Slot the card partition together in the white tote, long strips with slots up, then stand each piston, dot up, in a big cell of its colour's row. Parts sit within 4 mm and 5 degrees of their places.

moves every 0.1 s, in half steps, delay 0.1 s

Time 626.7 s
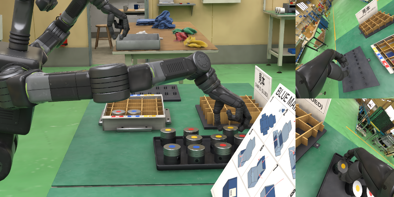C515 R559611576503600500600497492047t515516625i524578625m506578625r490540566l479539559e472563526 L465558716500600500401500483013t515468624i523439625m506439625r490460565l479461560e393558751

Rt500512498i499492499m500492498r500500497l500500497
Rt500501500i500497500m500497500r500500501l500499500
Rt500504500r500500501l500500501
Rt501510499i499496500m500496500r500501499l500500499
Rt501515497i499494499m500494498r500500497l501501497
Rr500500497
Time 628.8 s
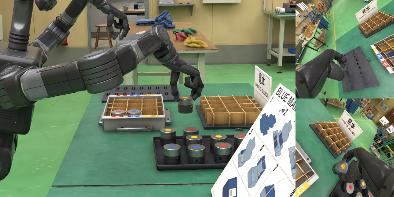C515 R522593604503600500590497543040t515518624i524574625m506574625r490543557l479541551e467555521 L465558716500600500401500483013t515468624i523439625m506439625r490460565l479461560e393558751

R408500572500462500500t501516497m500493498
R412502566500466502500t501515497e510490522
R424506556500470502500t501514498i499493499m500494499
R442510542502478502500t501512498
R460516528502484500500i499494499
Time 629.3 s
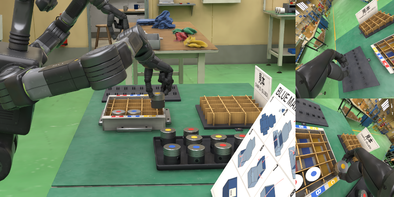C515 R502594620502600501576498565040t515519624i524574626m506574625r490543556l478542551e469553525 L465558716500600500401500483013t515468624i523439625m506439625r490460565l479461560e394559751

R478516514502490500500t501511499m500495499
Rt501510499
R496500500i500495499
Rt500509498m500496499
Ri500496499l500499501
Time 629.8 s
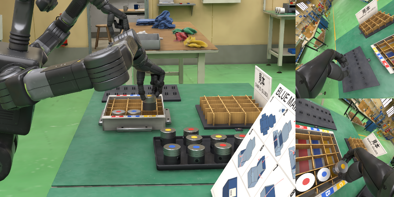C515 R497597624502600502570498571041t515518625i524574626m506574625r490543556l478542551e470555527 L465558716500600500401500483013t515468624i523439625m506439625r490460565l479461560e394558751

Rt500508499m500497499r499499501
R500506496t500510499i499495500m500496499
R500514494t501514498i499493499m500494498
R500520494t501516497i499492499m500493498r500500499
R500520496t501514497i499493498r500501499
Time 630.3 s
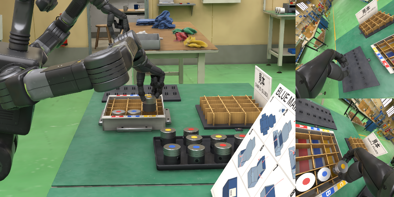C515 R497598624502600502570498571041t515518625i524574626m506574625r489542557l478541552e470555526 L465558716500600500401500483013t515468624i523439625m506439625r490460565l479461560e394558751

R498522498t501512498i499494499m500495499
R496524498t501511498l500501499
R496528498
R498528498t501512498
R498524498
